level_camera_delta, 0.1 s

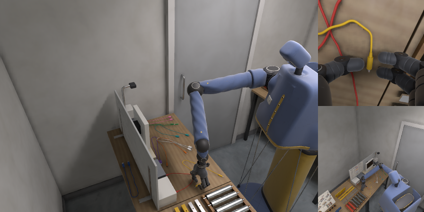R 239 1369 1034, -4 100 -5, 58 -2 -82, 22, tips 0 -23 158, 15 21 159, -15 21 160. Base. Camera 1389, -2 56 83, 100 3 0

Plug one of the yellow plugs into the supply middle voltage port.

R500515500499493499497t500502500i500499500m500499500 B500500500
